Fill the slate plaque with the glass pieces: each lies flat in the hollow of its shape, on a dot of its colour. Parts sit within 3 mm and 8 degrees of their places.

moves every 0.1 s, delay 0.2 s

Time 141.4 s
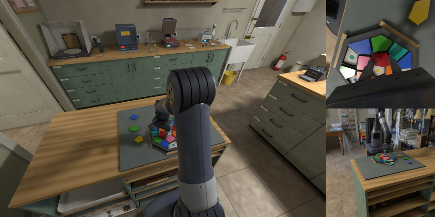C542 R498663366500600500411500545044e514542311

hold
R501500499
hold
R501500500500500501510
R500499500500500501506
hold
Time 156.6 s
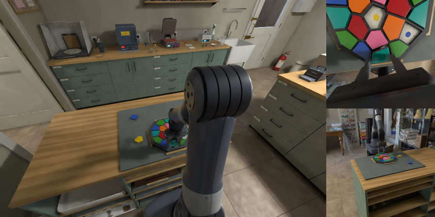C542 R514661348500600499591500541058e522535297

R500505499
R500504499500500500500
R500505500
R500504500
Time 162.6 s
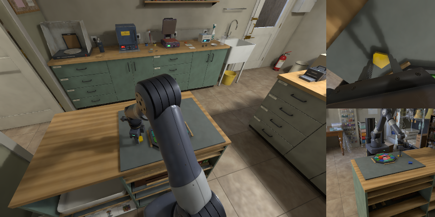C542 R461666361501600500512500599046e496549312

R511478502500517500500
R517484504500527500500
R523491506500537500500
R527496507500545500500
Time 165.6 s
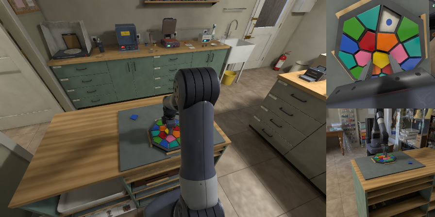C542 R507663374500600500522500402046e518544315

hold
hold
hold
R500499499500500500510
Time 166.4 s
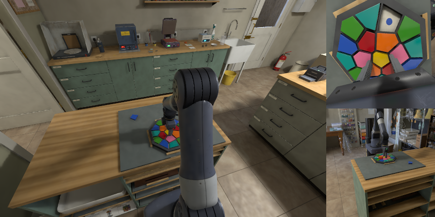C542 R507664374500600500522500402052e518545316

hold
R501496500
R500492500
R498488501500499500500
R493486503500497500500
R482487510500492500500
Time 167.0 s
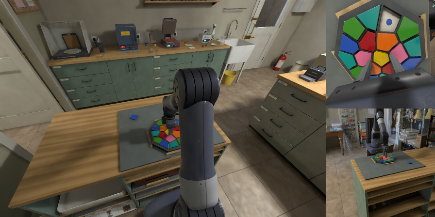C542 R507661374500600500523500403052e518544314

R471491517500486500500
R460496523500481500500
R452498528500478500500
R448499530500476500500
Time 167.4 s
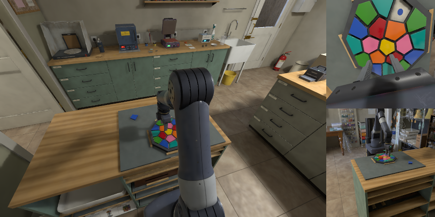C542 R495657381500600500541500409052e513546317

R448500530500475500500
R448500530500475501500
R449500530500476501500
R448500530501476501500
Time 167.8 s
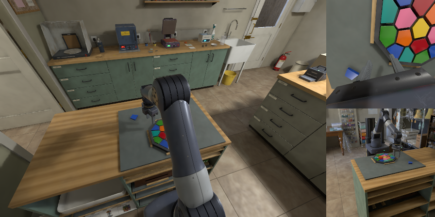C542 R475657393501600499568499427052e504554324

R450502529501476500500
R457504525500479500500
R466505520500484501500
R479505513501490501500
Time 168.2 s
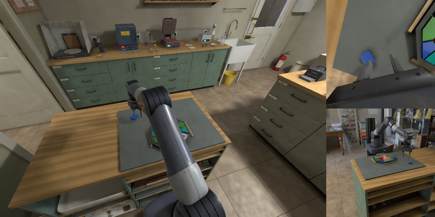C542 R453658405501600499590499456052e492570334

R490505506501495501500
R497503502
R500502501
R501501500500500500500
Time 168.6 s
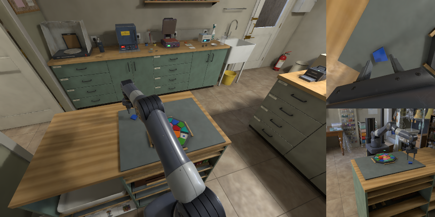C542 R444661410500600499595499468052e486584339

hold
hold
R501503499501500500500
R501508499
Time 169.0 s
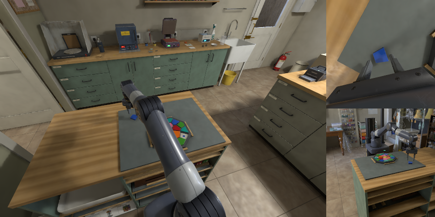C542 R444661410501600499595499468052e486584339

R500512499
R501514500
R501510500
R501505499
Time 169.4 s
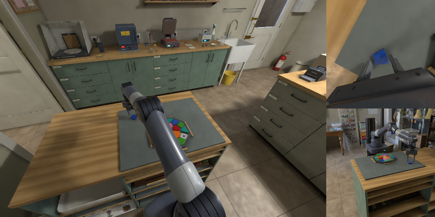C542 R444666410501600500595499468052e485586340

hold
R501500499
R501499500
R501499500500500501487
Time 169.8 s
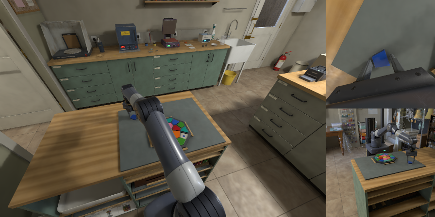C542 R444668410501600500595499468052e485586340

hold
hold
hold
hold
R501499499500500500497
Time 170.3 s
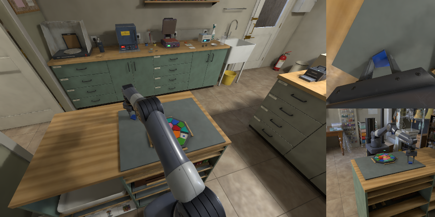C542 R444668410500600500595500468042e485586340

R501499499500500500497
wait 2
R501493499
R501487499
R504479498501498500500
R509476495500495500500
R522477489500489500500
R536484482500483500500
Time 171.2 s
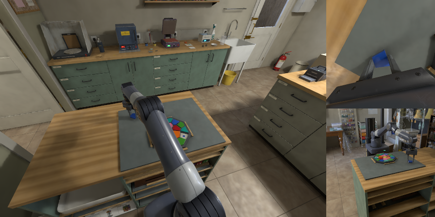C542 R445662410500600500595500470042e487581338

R549491476500477500500
R557496471500472500500
R561498469500470500500
R562499469500469500500
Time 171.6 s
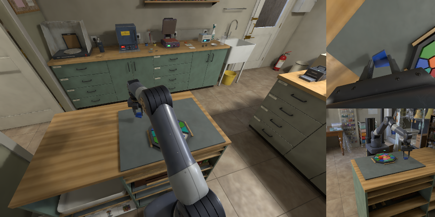C542 R462657402500600500600500499042e498562330

R562500469499469499500
R562499468499469499500
R562499468500469499500
R562499468500469499500
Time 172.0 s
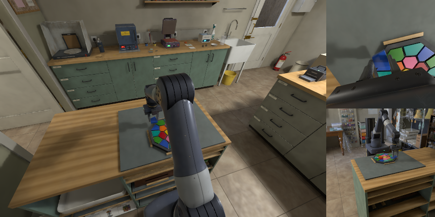C542 R485656390499600500592501539042e508552323

R562501469500469499500
R559502471499470499500
R552504474499474499500
R542506478500479499500
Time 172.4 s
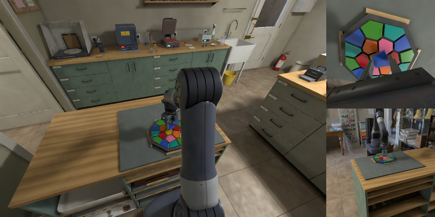C542 R515657375499600500561500579042e523542311

R527507486500486500500
R514506494499493500500
R506505498
R501504500500500499500
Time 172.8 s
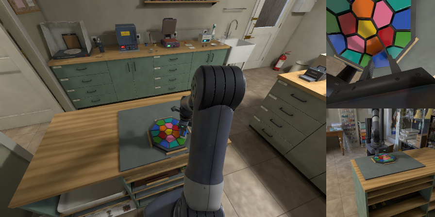C542 R530659367499600500537501593042e529540309

R500502500
hold
hold
R500501500
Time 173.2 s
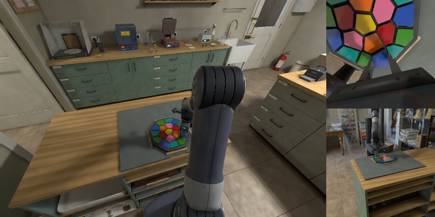C542 R531661367500600499536501593042e529541310

R500503500
R500504499
R500505499
R500505499
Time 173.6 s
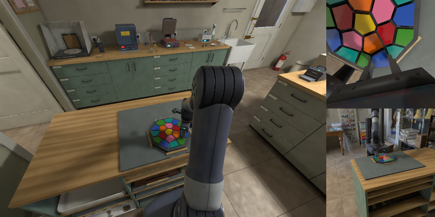C542 R531662367500600499536501593042e529541310

R500504499
hold
hold
hold
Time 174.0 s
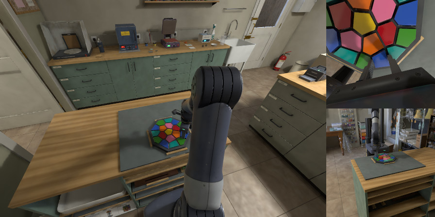C542 R531664367500600499536501593042e529542312

R500500500500500500506
hold
hold
hold
hold
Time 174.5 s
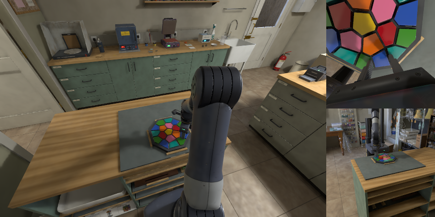C542 R531664367500600499536501593048e529542312

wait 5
R499495499
R500489499501500500540
R503474498501500500540
R507461497500500500540
R516450494500500500540
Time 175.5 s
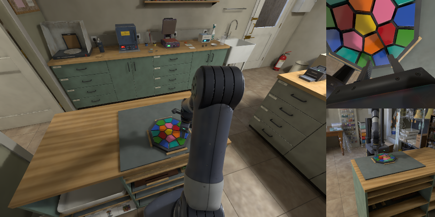C542 R531659367500600500536500593059e529540307

R525446491500500500540
R529449489500500500533
R529455490
R521470492
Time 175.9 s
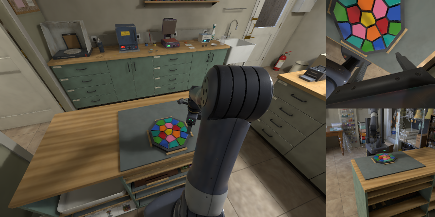C542 R539639364500600500536500593091e530535296

R511484496
R504494499
hold
hold
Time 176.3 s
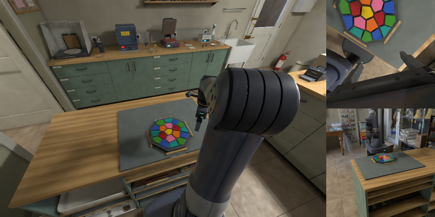C542 R546628362500600500536500593110e531533287

hold
hold
hold
R500500500
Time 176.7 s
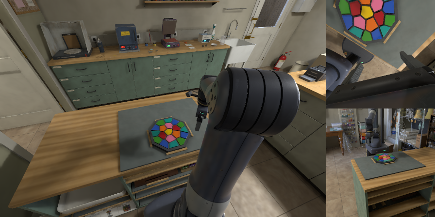C542 R546628362500600500536500593110e531533287

hold
hold
hold
hold
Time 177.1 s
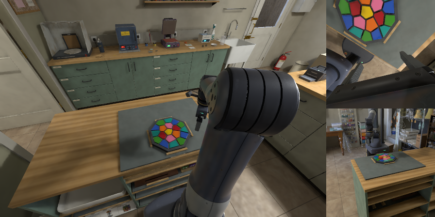C542 R546628362500600500536500593110e531533287

done
